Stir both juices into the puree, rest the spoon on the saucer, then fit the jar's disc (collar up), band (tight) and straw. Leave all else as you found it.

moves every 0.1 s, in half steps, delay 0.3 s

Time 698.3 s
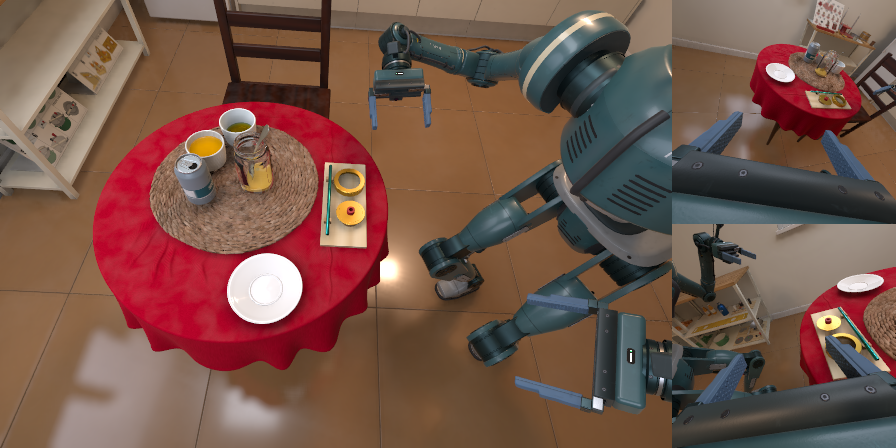C558 R546640404505537407400508497110e612646469 L574623281420549535534489593110e670648244

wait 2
R498498496
R496496491497498501500
R495494485496496500500
R492492479496496500500e479506492
R489488472495494501500e472508488
R488484469493492500500e468508487
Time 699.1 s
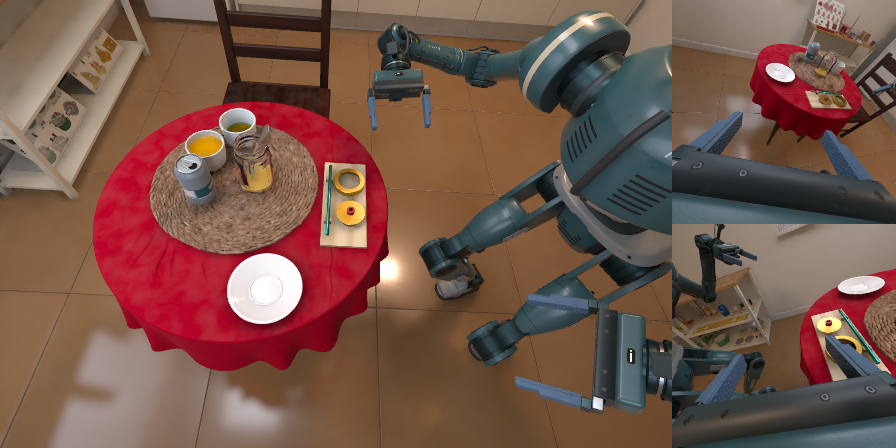C558 R545640403506536407400508496110e611646469 L574624281420549535534489593110e670648244

R487480464493492500500e462506489
R487478459493492500500e459504487
R488476455492490502500e456500485
R487472452493488503500e449498483
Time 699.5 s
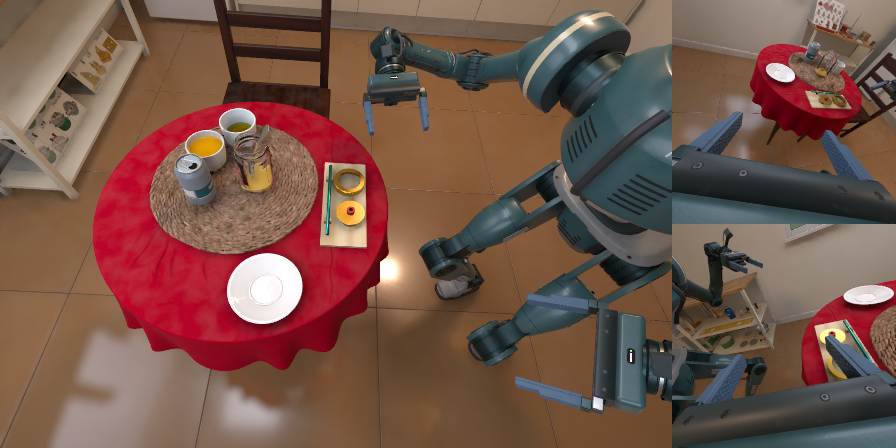C558 R543637397510533406401508492110e605647467 L574623281420549535534489593110e670648245

R486470449495488501500
R487468448495488501500
R487466448496488502500
R489464449497488501500e442478483
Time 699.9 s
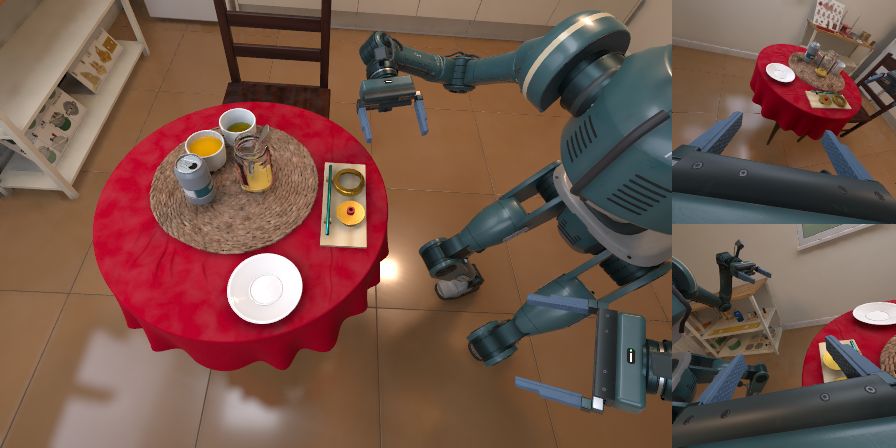C558 R540631386519528406402506482110e595647464 L574624281420549535534489593110e670648244

R491462450499490502500e446472485
R493462451501490503500e445470483
R494464452502490504500e447466484
R492464455505492503500e450460486
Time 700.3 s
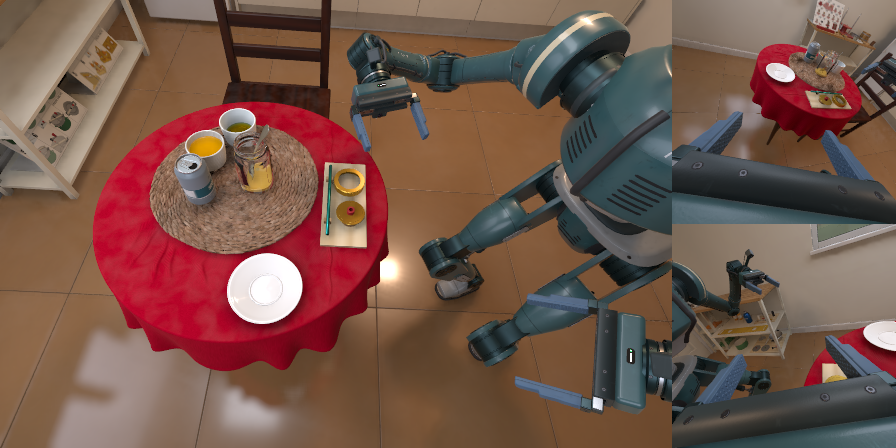C558 R537624374528525407404504473110e582644459 L574624281420549535534489593110e670648244

R492464460505494503500e452456487
R491466464507496504500e457452490
R492470467507498504500e461450490
R490470470509498505500e466448494
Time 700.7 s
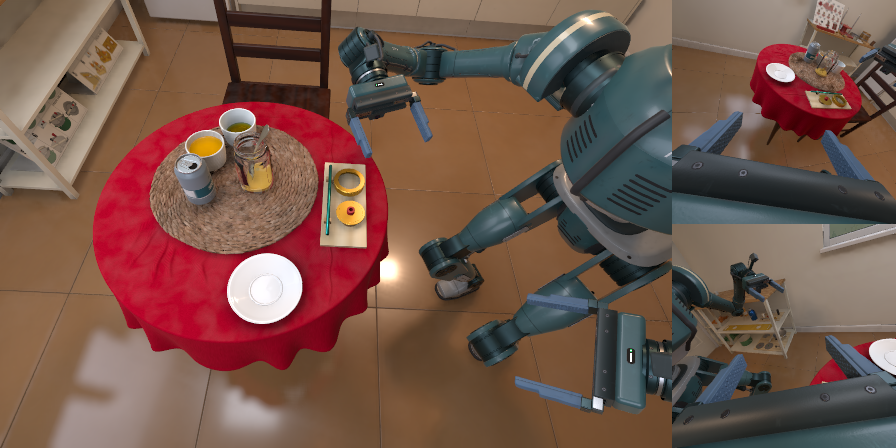C558 R535615364534529410406503466110e569636455 L574623281420549535534489593110e670648244

R487472476510500504500e470444496
R485472482510502504500e476448497
R485474486509504505500e482452498
R486476489509506505500e486450501
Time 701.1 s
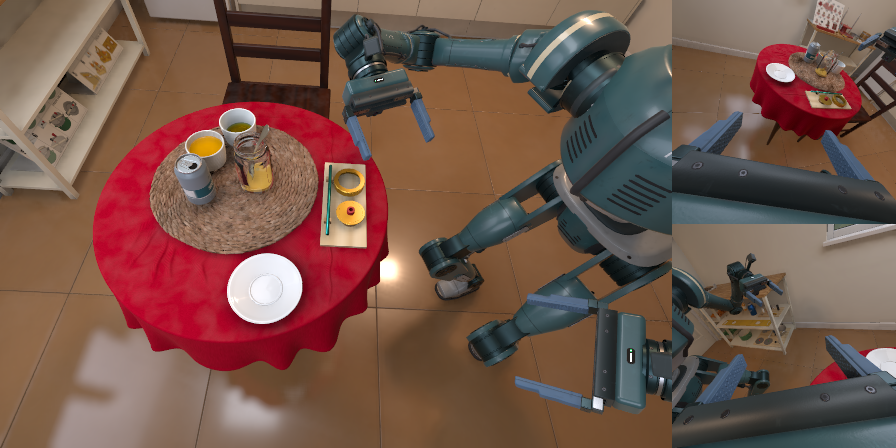C558 R533608356535536413407502464110e560625453 L574624281420549535534489593110e670648244

R484478492508508502500e489450503
R482478496508508502500e492456502
R482480498507508504500e497462505
R483482501505508503500e500466507
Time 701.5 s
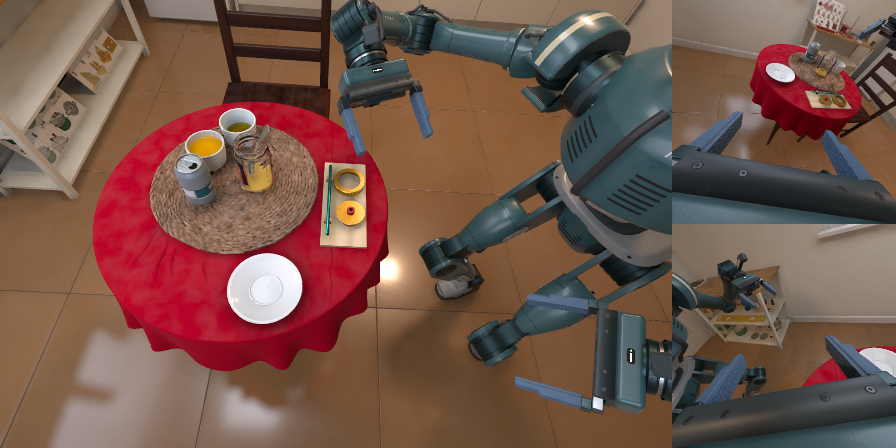C558 R530603354531543415406502467110e556613453 L574624281420549535534489593110e670648245

R485482502503508502500e500468504
R485484502503506502500e501472505
R486488503503506502500e499474502
R488488504503506502500e501480503
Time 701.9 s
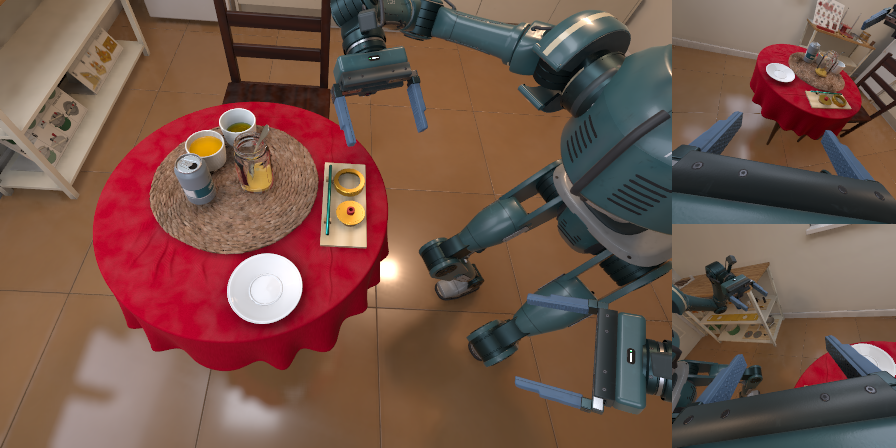C558 R526598354525547415404501473110e554605453 L574623281420549535534489593110e670648245

R491490504e501484503
R493494503502504501500
hold
R500498500
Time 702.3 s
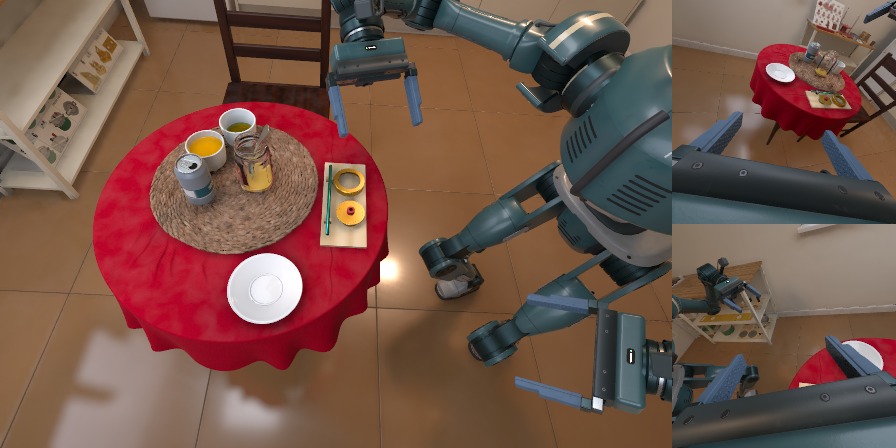C558 R523595354520549415403501477110e555599454 L574623281420549535534489593110e670648244

hold
hold
hold
B500499500
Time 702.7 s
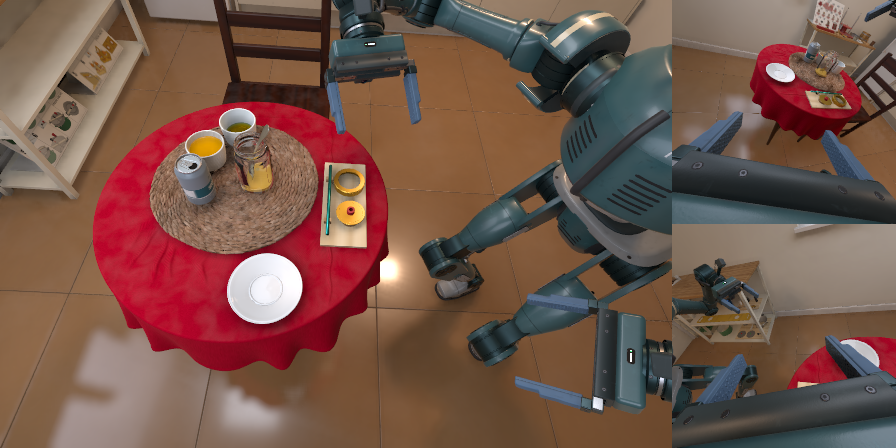C558 R522594355519550415402500479110e555598454 L574623281420549535534489593110e670648244

B501496500
B502492499
B503488499
B504484499
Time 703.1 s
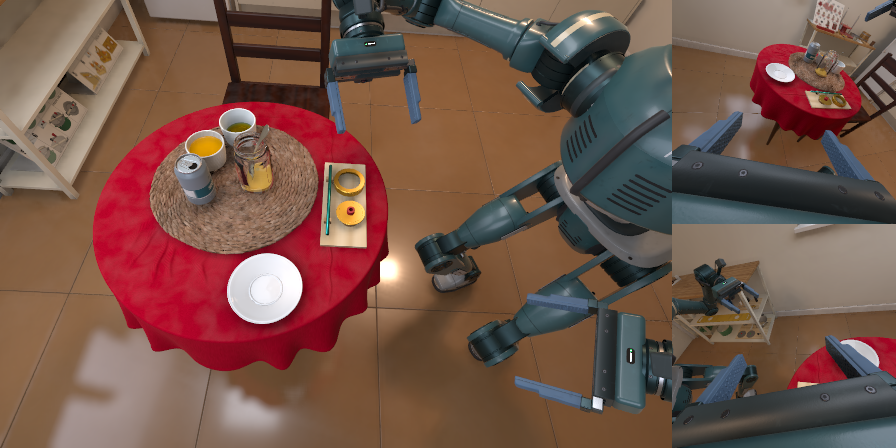C558 R522594355519550415402500479110e555598454 L574624281420549535534489593110e670648245

B504480499
B505477499
R499500502 B506474499
B507472498
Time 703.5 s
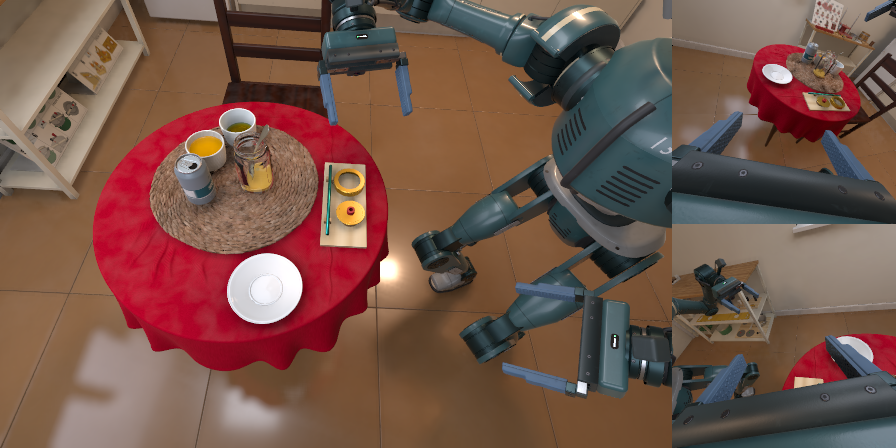C558 R519594359519550415402500479110e552598459 L571624285420549535535489593110e666648249

B507470498
B507467498
B508466498
B508465498
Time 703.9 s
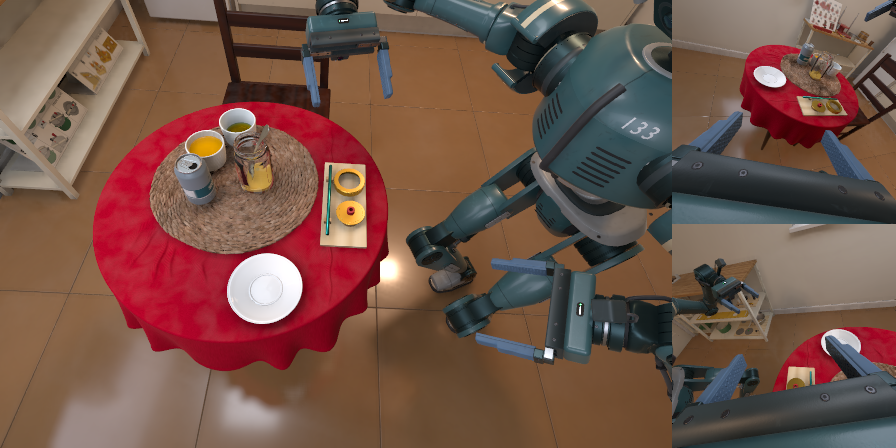C558 R511595371518550415402500479110e546598469 L563624297421549536535489593110e659648258

B508463498
B509462498
B509462497
B509463497
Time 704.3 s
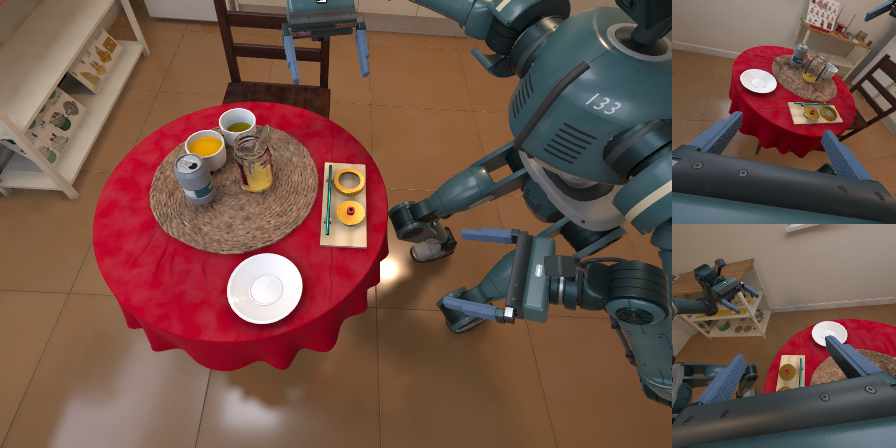C558 R502595385518550415402500480110e537598482 L553624310421549536536489593110e650648271

B508464498
B508465498
B508465498
B507468498
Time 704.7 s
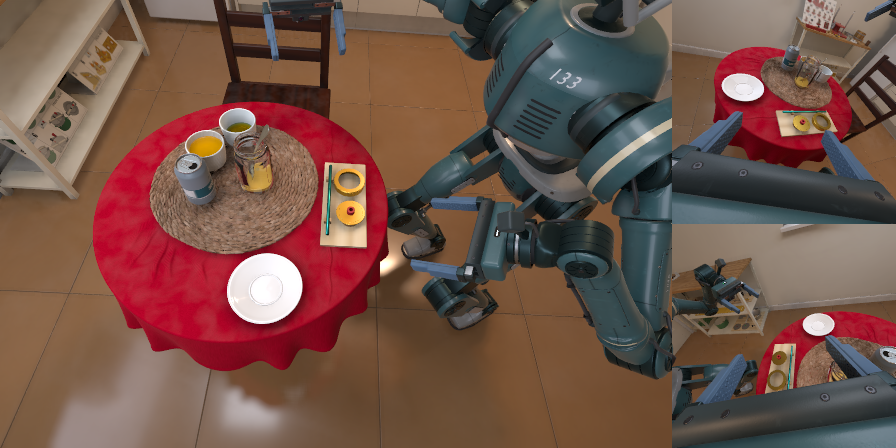C558 R494595398517550415402500481110e528598497 L544624323421549537536489592110e639648285

B507470498
B506472498
B506475499
B505478499
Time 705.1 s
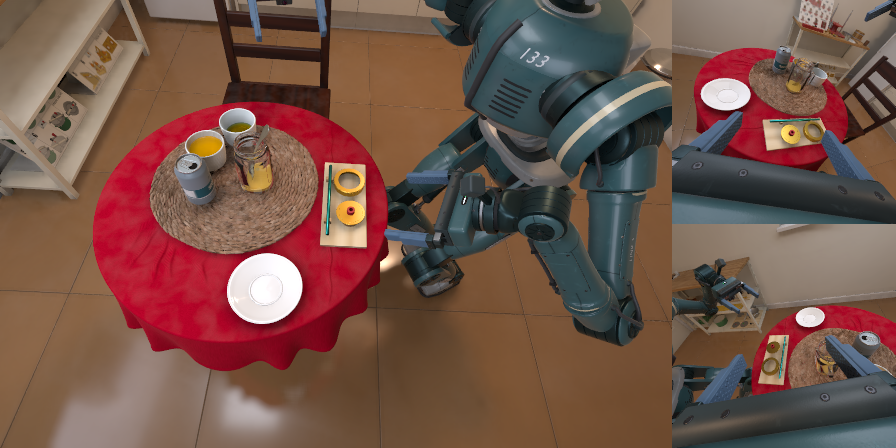C558 R484595414516550415402500481110e520598511 L534624338421549537537489592110e630648298

B504481499
B503485499
B503489499
B502493499
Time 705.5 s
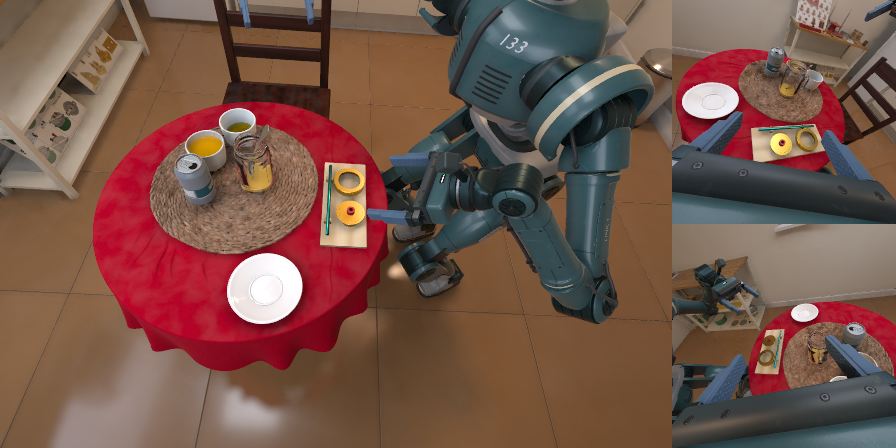C558 R478595423516550415402500482110e514598521 L527624348422549538537489592110e623648307

B501496500
hold
hold
R498500499 L501500498
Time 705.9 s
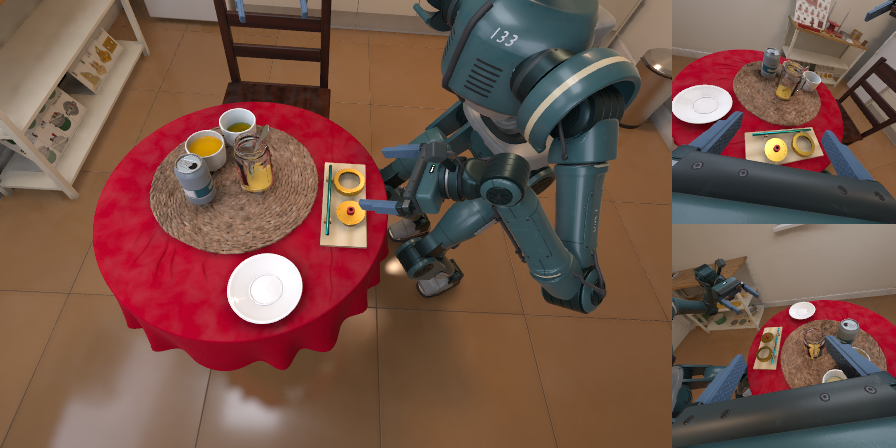C558 R475595427516550415402500482110e511598526 L525624352422549538538489592110e619648312

R490504496504500500500 L503496488498502496500
R481514493511502502496 L503492472495502492500
R467548489515502502500 L506484448495504490500
R452582490517502503500 L510476426491504488500
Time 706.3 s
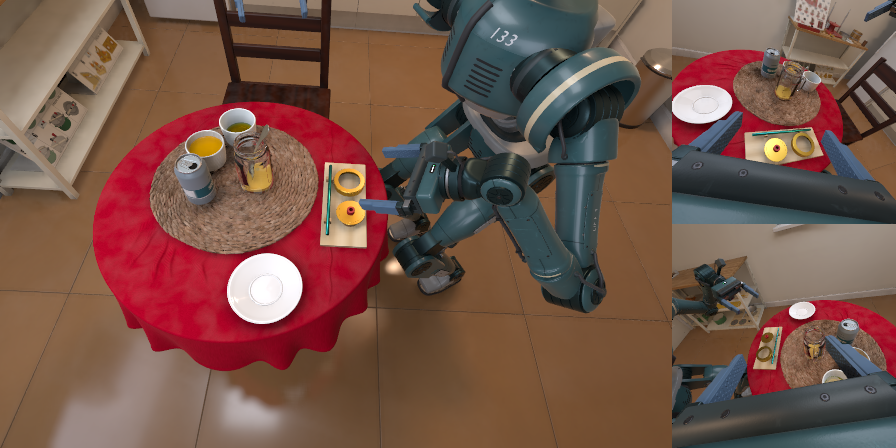C558 R475595427516550415402500482110e511598526 L525623351422550538538489592110e619648312

R444604489517502503500 L513472410489506487500
R441612492517504503500 L514470401488506485500
R439612496518504504500 L515474403487504487500e501448472
R440610498518504504500 L514480415486502489500e501456479
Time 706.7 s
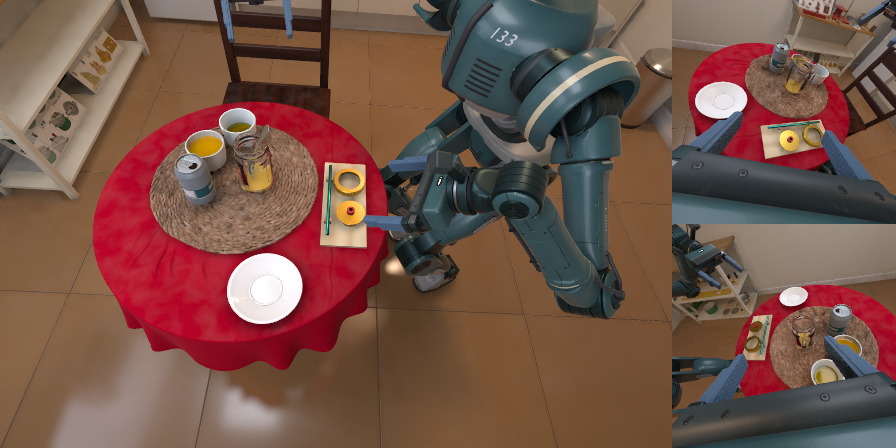C558 R466608425514560421401501483106e508599521 L527619338427558537539491591110e619641307

R444606499518506504500 L513490437485500491500e502466485
R449598499518506504500 L508498460487500494500e504476490
R466574498512504503500 L504500482492500498500
R483548497508502502500
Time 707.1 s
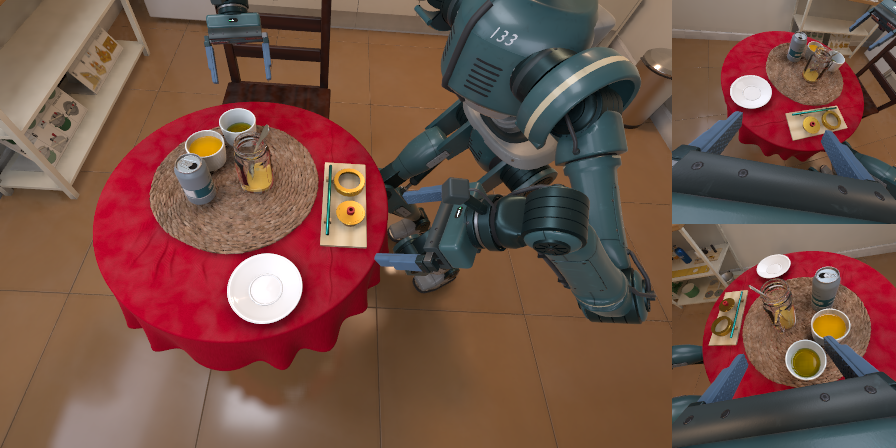C558 R453633425511571430401501486106e503604513 L530614318434568533542496591110e620630301

R494522499503502502500
hold
hold
hold
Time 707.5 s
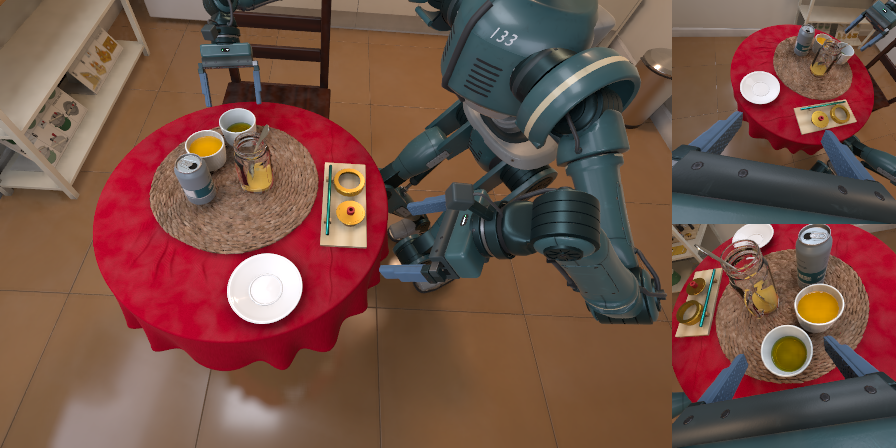C558 R447647424508577436401500488106e501608506 L531613315436571529542500591110e621626299

hold
hold
hold
R500510496500500500497
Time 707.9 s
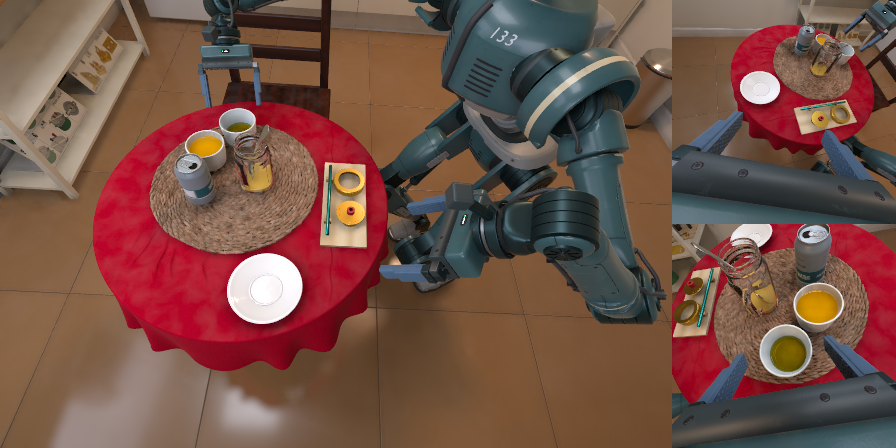C558 R447647424507577436401500489106e501608506 L531613315436571529542500591110e621626299

R502524492
R506544487
R506556483
R504556482
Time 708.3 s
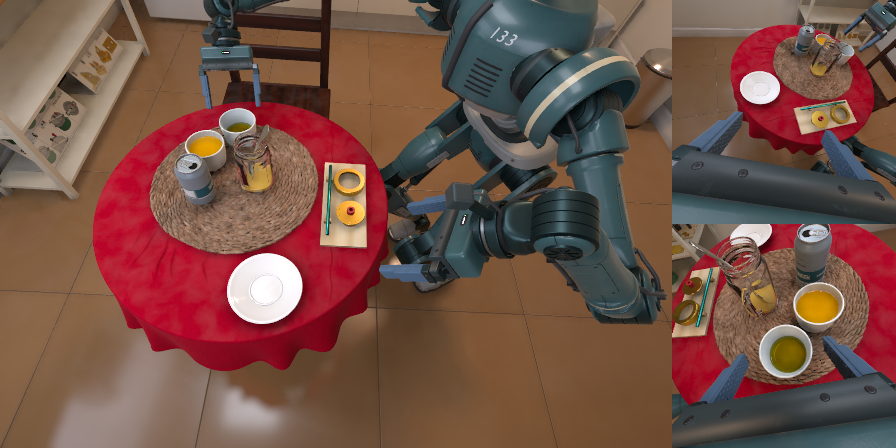C558 R447649423507577436401500489103e501609506 L531613315436571529542500591110e621626299

R500548484
R501536487
R501522494
R502512497
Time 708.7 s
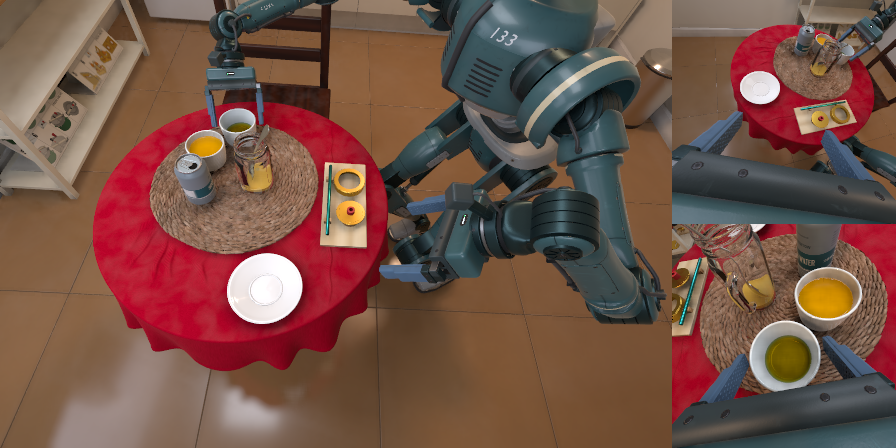C558 R448660420508577436401500488103e501613504 L531613315436571529542500591110e621626299

hold
hold
R500498500500500500471
hold
